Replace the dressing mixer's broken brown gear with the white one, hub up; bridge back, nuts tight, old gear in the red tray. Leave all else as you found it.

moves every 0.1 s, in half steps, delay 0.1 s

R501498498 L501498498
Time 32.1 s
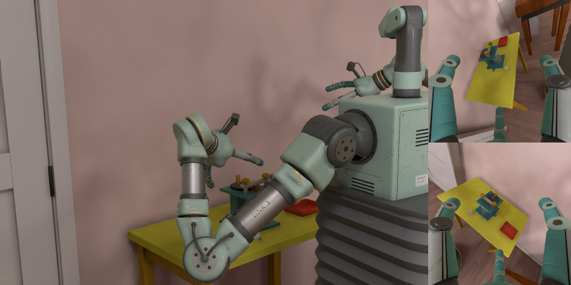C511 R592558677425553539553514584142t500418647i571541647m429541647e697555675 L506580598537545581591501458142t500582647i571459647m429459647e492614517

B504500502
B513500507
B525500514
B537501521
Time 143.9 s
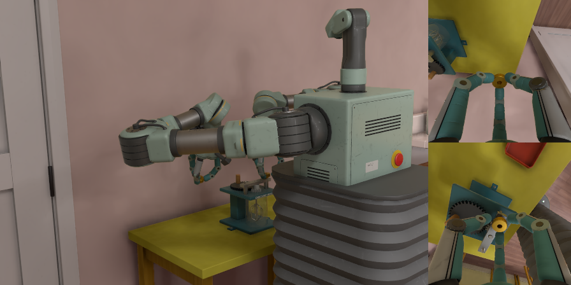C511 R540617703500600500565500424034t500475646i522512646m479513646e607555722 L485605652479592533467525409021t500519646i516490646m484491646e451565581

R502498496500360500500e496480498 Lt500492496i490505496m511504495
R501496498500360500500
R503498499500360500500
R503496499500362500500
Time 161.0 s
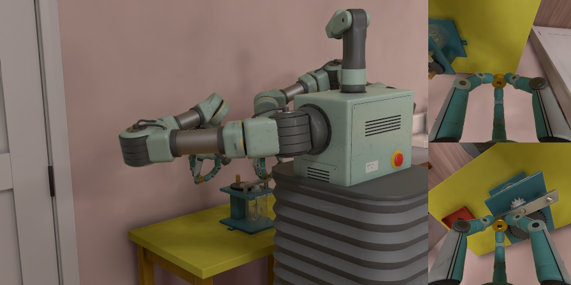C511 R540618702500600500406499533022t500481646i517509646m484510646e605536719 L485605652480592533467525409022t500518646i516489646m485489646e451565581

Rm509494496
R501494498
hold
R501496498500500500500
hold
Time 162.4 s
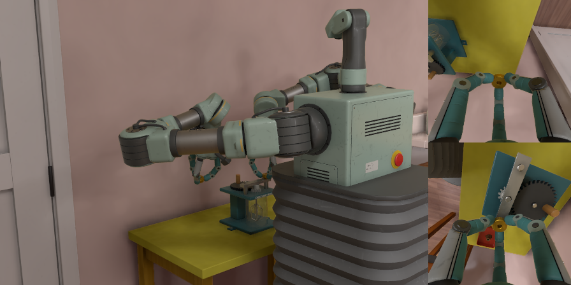C511 R540617702500600500463500593021t500481646i516509646m483509646e606539720 L485605652480592533467525409022t500518646i516489646m485489646e451565581

R501496498500606500500e500524504
R501496498500604500500
R504496497500604500500
R503494499500604500500
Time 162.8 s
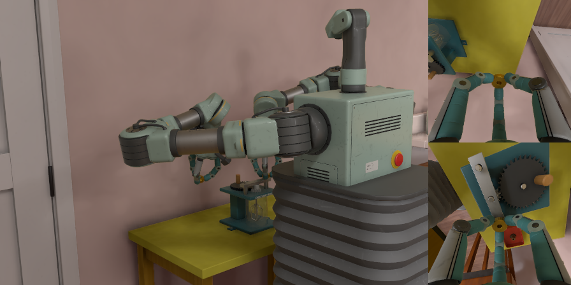C511 R540618702500600500524500597021t500482646i516509646m483509646e606542720 L485605652479592533467525409022t500518646i516489646m485489646e451565581

R504496497502604501500
R502496496500604500500
R504496497500604500500
R503494499500606500500
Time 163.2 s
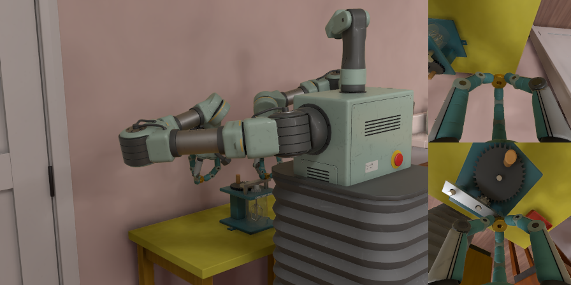C511 R540618702500600500575500566021t500482646i516509646m483509646e607545721 L485605652480592533467525409022t500518646i516489646m485489646e451565581

R503494499500606500500
R502494496500604500500
R502496496500604500500
R502496496500604500500
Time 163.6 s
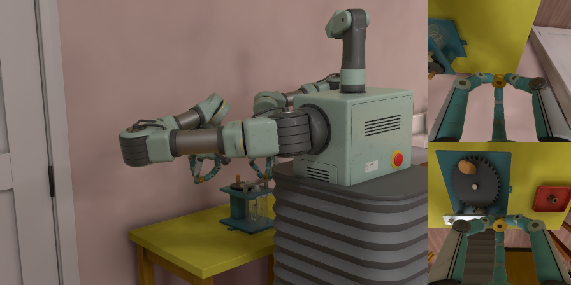C511 R540617702500600500600500509021t500482646i516509646m484510646e607549721 L485605652480592533467525409022t500518646i516489646m485489646e451565581

R503496499500604500500
R504494497500604500500
R503494499502604501500
R504496497500606500500
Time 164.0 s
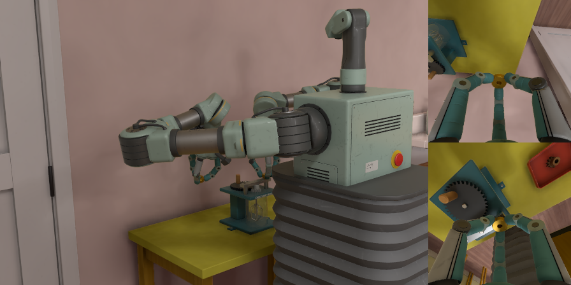C511 R540617702500600500587500450021t500482646i517508646m484510646e607552722 L485605652480592533467525409022t500518646i516489646m485489646e451565581

R503496499500606500500
R504496497500592500500i485497493m509487493
R503496499500570500500i484500493
R502496496500550500500m507485493
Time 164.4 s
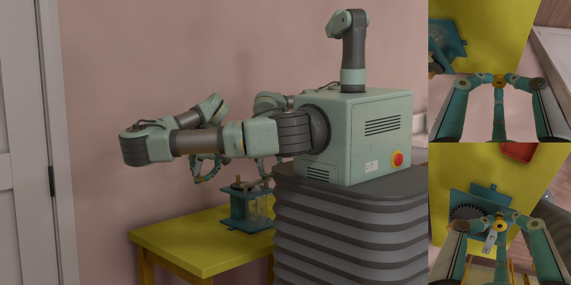C511 R540617702500600500543500410022t500482646i519505646m487513646e608556722 L485605652480592533467525409022t500518646i516489646m485489646e451565581

R502494496500540500500i483501494m506484494
R503498499500494500500
Ri483503494m505483494
hold
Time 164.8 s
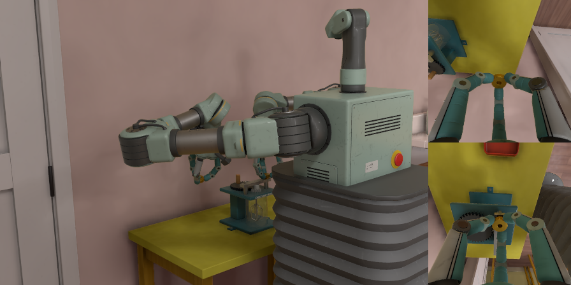C511 R540618702500600500521500402021t500482646i519505646m487512646e608558722 L485605652480592533467525409022t500518646i516489646m485489646e451565581

hold
hold
Rt500508497i490498496m508492496
Rt500503499i496500499m502496499
Rt500499500i501500500m499500500
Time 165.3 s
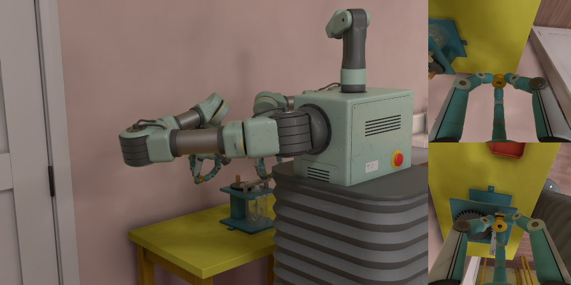C511 R540618703500600500530500405021t500482646i518507646m485511646e608557722 L485605652479592533467525409022t500518646i516489646m485489646e451565581

Rt500498500i501502500m498500500 L504498500
Rt500497500i502502500m497501500 L517498515497498496500
R502494496500502500500t500496500i503503500m496501500 L537498535492496494500
R501478498t500493500i505505500m494502500 L561498562484494488500t500493497i489503496m511504495
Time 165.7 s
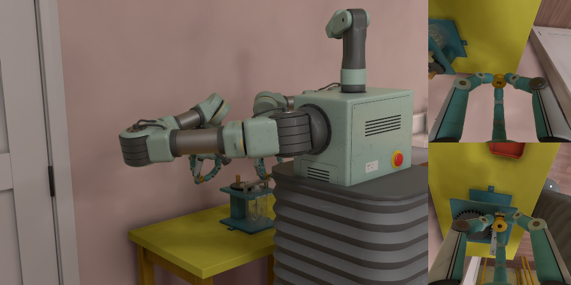C511 R540618703500600500530500405026t500479647i520507646m483513646e608557722 L485606652480592533467525409022t500518646i516489646m485489646e451565582

R506458501i504505500m494501500 L582498583479494483500
R521440512505500503500 L596500596475492482500
R543432522509498504500i501502500 L601500599474492481500i488505495
R570444540516498508500 L603500600475490482500
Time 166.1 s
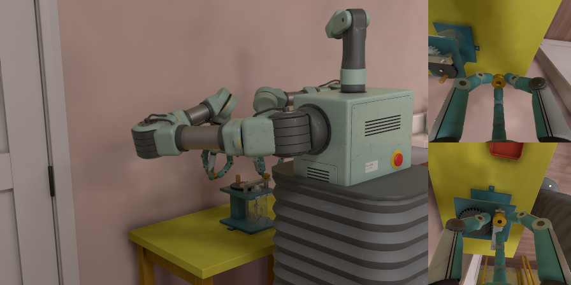C511 R540612703500600501529501404038t500473647i524512646m477514646e608554722 L497606665487597521472517405022t500518646i516488646m485489646e458564603

R593460555523496508500i500501500 L600500598475490482500
R611476566526496510500 L591510588477492483500
R615480570529496509500 L576520574480494486500
R615482570529496509500 L548530547488496492500
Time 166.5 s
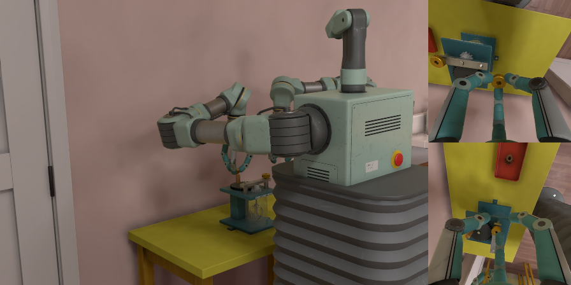C511 R554605712494599512531513406039t500472647i524513646m476514646e625548723 L515607681497600505479504402022t500518646i516488646m485489646e473563625

R611482568529496509500 L525532523495498496500
R603482562527498508500 L506524505
R593482555525498508500
R572486543520498505500
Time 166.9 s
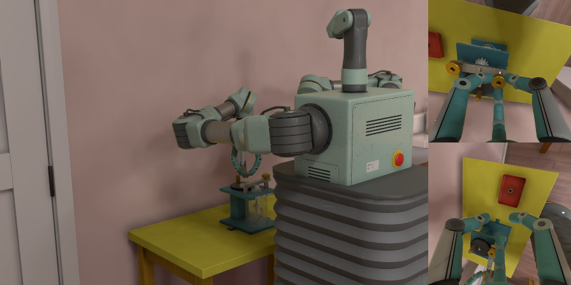C511 R574602725488595528531531410039t500472647i524513646m476514646e650547720 L522612688501600499481499402022t500518646i516488646m485489646e480566632

R553492532514498504500
R530494516
R511496505504500502500
R501496498
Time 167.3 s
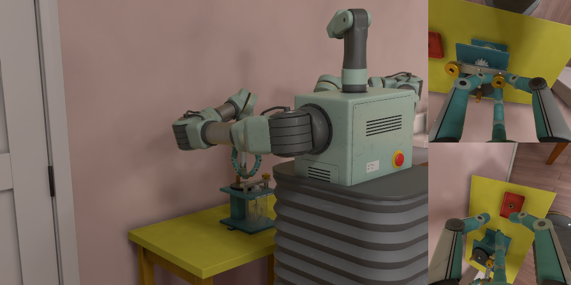C511 R584601732485592537531540414039t500472647i524513646m476514646e663549715 L522613688501600500481500402022t500518646i516488646m485489646e480567632

hold
hold
hold
hold
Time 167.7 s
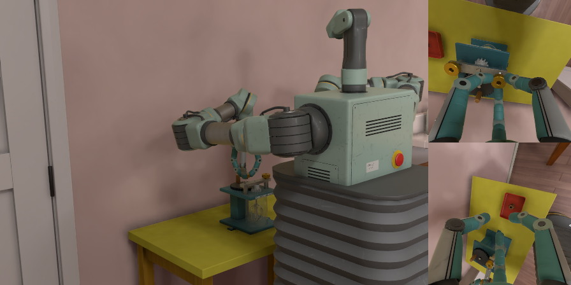C511 R584600732485591537531540414039t500472647i524513646m476514646e663549715 L522613688501600500481500402022t500518646i516488646m485489646e480567632

L500496496
R500496496
hold
L497498496
hold
R499496497
hold
L500498496
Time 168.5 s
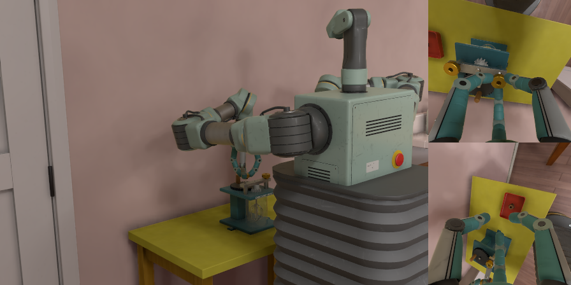C511 R584600732485591537531540414039t500472647i524513646m476514646e663549715 L521613688501600500481500402022t500518646i516488646m485489646e480567632

L500500496
L501502494
L500506496
L500510496
L499512497
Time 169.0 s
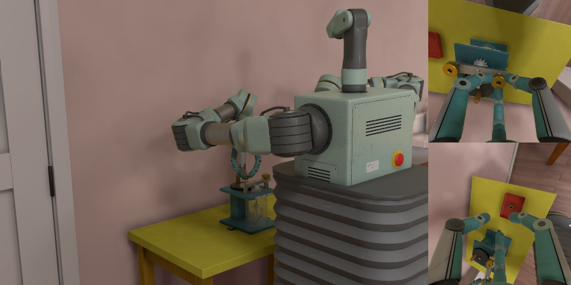C511 R584600732485591537531540414039t500472647i524513646m476514646e663549715 L521614687501600500481500402022t500518646i516488646m485489646e480567631

L499512497
L501512498
L502508496
L499504497i488504495m511505495
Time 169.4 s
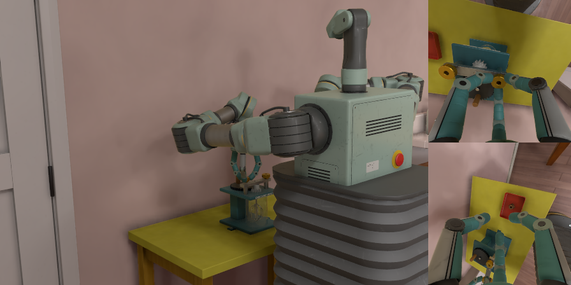C511 R584600732485591537531540414039t500472647i524513646m476514646e663549715 L521616687501600500481500402022t500518646i516488646m485489646e480569631

L499496497m510504496
hold
hold
L499498497m511505495
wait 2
L501498498501514503500
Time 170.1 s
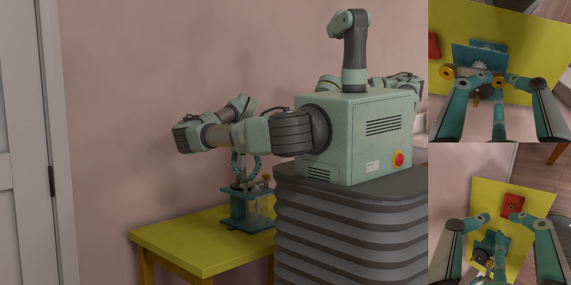C511 R584600732485591537531540414039t500472647i524513646m476514646e663549715 L521616687501600500481500402022t500518646i516488646m485489646e480569631

L501498498501534503500
L501498498501572503500
L501498498499604502500i487505494
L501498498499626502500
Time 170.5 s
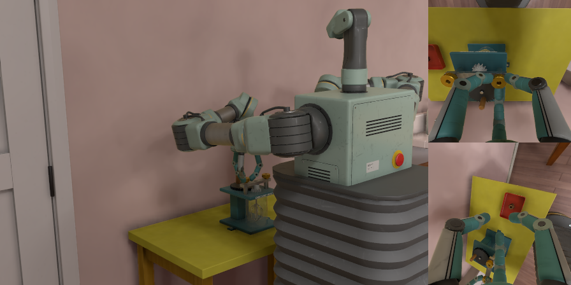C511 R584600732485591537531540414039t500472647i524513646m476514646e663549715 L521616688499600500457500410022t500518646i516488646m484489646e480567631

L501498498498634499500
L501498498498636499500i489504495m511504495
L501498498498636499500
L501498498500636500500
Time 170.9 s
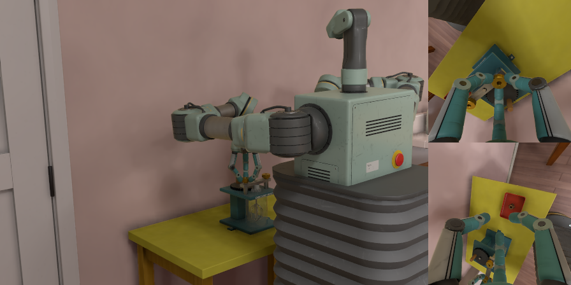C511 R584600732485591537531540414039t500472647i524513646m476514646e663549715 L521616688499600500406499467022t500518646i515488646m484489646e479561631

L500498496500636500500
L500498496500636500500
L500498496500636500500t500494497i489505495m511503496
L500498496500636500500e505480504
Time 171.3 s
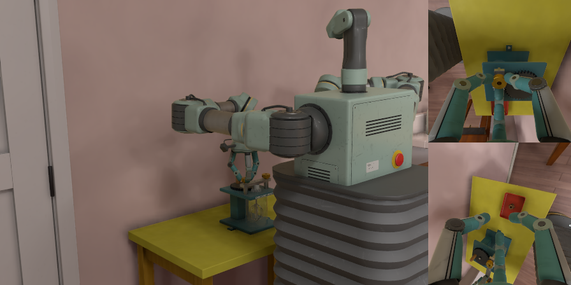C511 R584600732485591537531540414039t500472647i524513646m476514646e663549715 L521616688500600500411500546022t500518646i515488646m484489646e479554631

L500498496500636500500
L500498496499636502500i489506495m513503495
L500498496499636502500
L500498496499636502500
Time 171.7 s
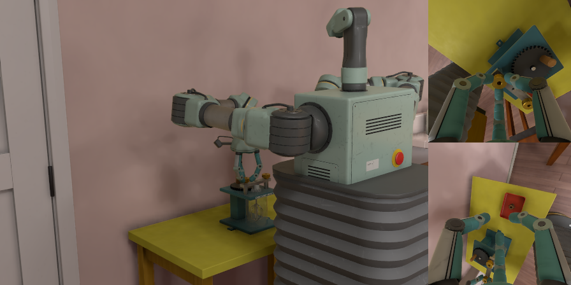C511 R584600732485591537531540414039t500472647i524513646m476514646e663549715 L522616688499600500471500596022t500518646i515488646m484489646e479550631

L500498496500636500500
L500498496500636500500
L497498496500636500500
L497498496499636502500
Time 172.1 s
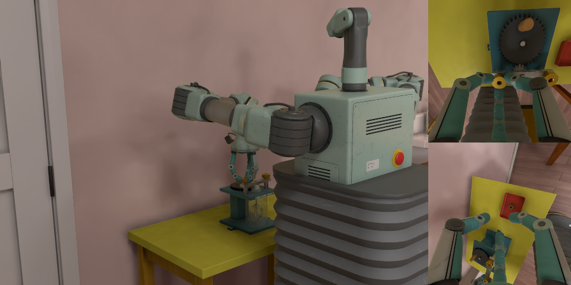C511 R584600732485591537531540414039t500472647i524513646m476514646e663549715 L522616688500600500549500587022t500518646i516489646m484489646e480545632

L497498496499636502500
L499498497499636502500
L497498496498636499500e507492503
L497498496498636499500i490504495
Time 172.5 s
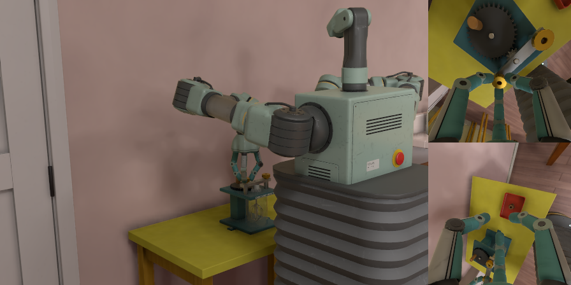C511 R584600732485591537531540414039t500472647i524513646m476514646e663549715 L522616688499600500597501525022t500519646i516489646m485489646e481541632

L497498496500636500500
L499498497500636500500
L498498499500638500500
L498498499500638500500i488504495m512504495
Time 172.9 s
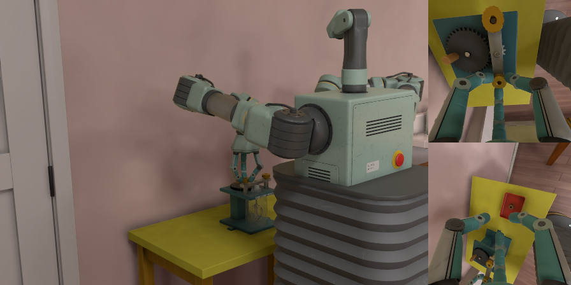C511 R584600732485592537531540414039t500472647i524513646m476514646e663549715 L522617688500600500585500447022t500518646i516489646m485489646e482539632

L498498499500636500500
L499498497500636500500
L499498497500628500500t500495498i491503497m509503496
L499498497500592500500t500498499i497501499m503501499
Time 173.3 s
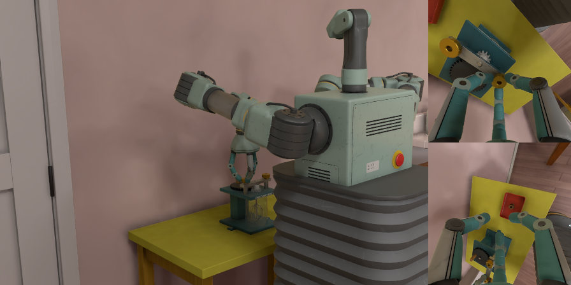C511 R584600732485591537531540414039t500472647i524513646m476514646e663549715 L521617688500600500520500402022t500519646i516489646m485489646e483537632

L501498498500540500500t500501500i501500500m499500500
L501498498500470500500t500502500i502499500m498499500
L501498498500412500500t500503500i502498500m497498500
L499498497500376500500t500504500i503498500m497498500
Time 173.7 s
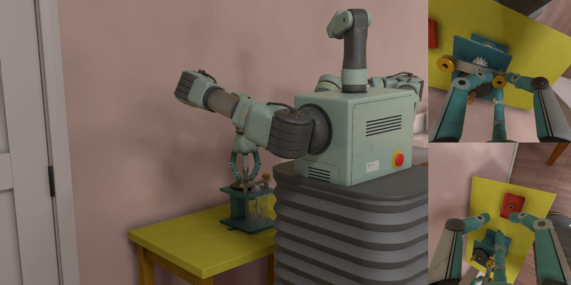C511 R584600732485591537531540414039t500472647i524513646m476514646e663549715 L521617688500600500503500400026t500521646i518488646m483489646e483536632

L500498496502364501500i502499500
L500498496502362501500m497498500e495522502
L502498496502362501500t500501500i501500500m497499500
L499498497501360498500t500501500i502500500
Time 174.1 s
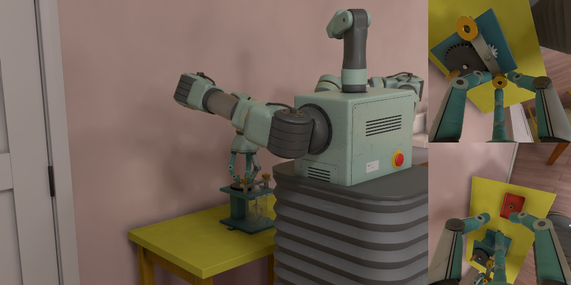C511 R584600732485591537531540414039t500472647i524513646m476514646e663549715 L521617688499600500573501432032t500524646i520487646m480487646e483537632

L499498497501360498500
L500498496501360498500
L500496496502362501500t500501500m499501500
L500498496502362501500
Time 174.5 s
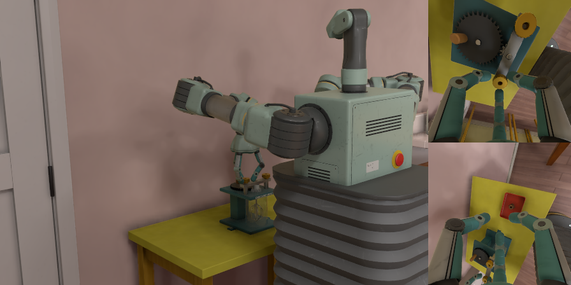C511 R584600732485591537531540414039t500472647i524513646m476514646e663549715 L521617688500600500600500508035t500525646i522487646m478486646e482541632

L500498496502362501500
L499498497500360500500
L499498497500360500500
L501498498500360500500e498532504
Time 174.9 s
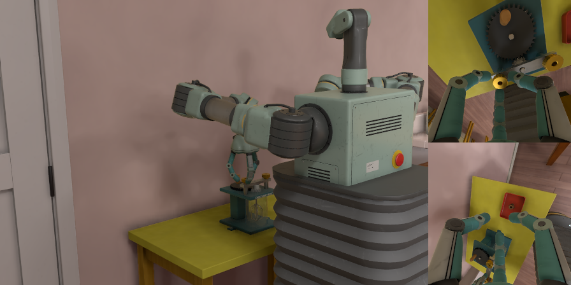C511 R584600732485591537531540414039t500472647i524513646m476514646e663549715 L521617688499600500562500579035t500526646i522487646m477487646e481544632

L502498496502362501500
L502496496502362501500
L500496496502362501500
L500498496503360499500
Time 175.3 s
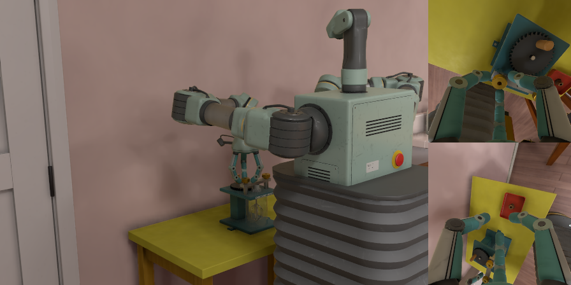C511 R584600732485592537531540414039t500472647i524513646m476514646e663549715 L521617688499600500485500599035t500526646i522487646m477487646e480548632

L499498497503360499500
L499498497503360499500
L499498497500362500500
L500498496500362500500
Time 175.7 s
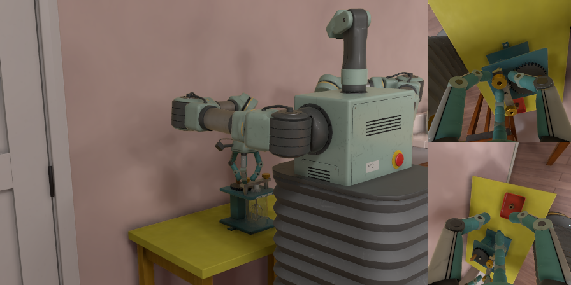C511 R584600732485591537531540414039t500472647i524513646m476514646e663549715 L521617688500600500417499555035t500526646i522487646m477487646e479553631

L502498496500362500500
L500498496500360500500
L499498497503360499500e504544502
L499498497503360499500
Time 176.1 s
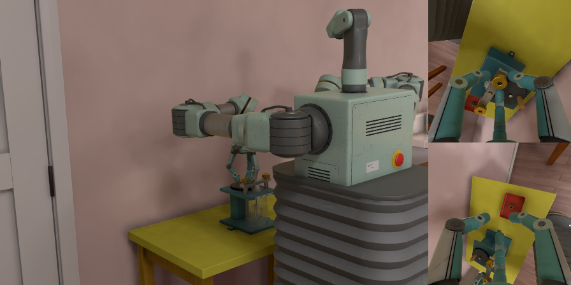C511 R584600732485591537531540414039t500472647i524513646m476514646e663549715 L521617688499600500403499477035t500526646i522487646m477487646e479558631

L499498497502362501500
L500498496500362500500
L502498496500370500500t500497500i497502500m504502500
L501498498500408500500t500496500
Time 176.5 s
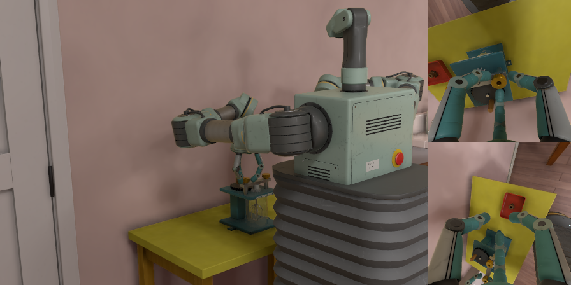C511 R584600732485591537531540414039t500472647i524513646m476514646e663549715 L521617688499600500459499409034t500525646i522487646m478488646e480566632

L501498498502452501500i497503500m504502500
L499496497t500496500i496503500m504502500
Lt500496500m504502500
Li496502500m504502500
